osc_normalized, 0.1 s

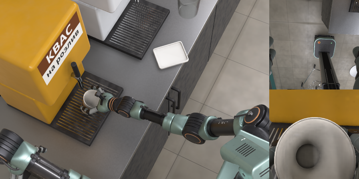R 798 -202 116, 89 4 -45, 7 -100 6, 72, tips 0 -45 146, 12 43 147, -12 44 147. L 658 238 569, 0 0 -100, 0 -100 0, 126, tips 0 75 145, 12 -74 147, -12 -74 147. Camera 103 391 1915, 26 -36 -89, -88 -47 -7

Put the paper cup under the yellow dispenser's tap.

[0.007, 0.007, -0.009, -0.032, 0.064, 0.014, -0.14, 0.000, 0.000, 0.000, 0.000, 0.000, 0.000, 0.000, 0.000, 0.000, 0.000, 0.000, 0.000, 0.000, 0.000, 0.000, -1.00, 0.000, 0.000, 0.000, 0.000, 0.000, 0.000, 0.000, 0.000, 0.000]
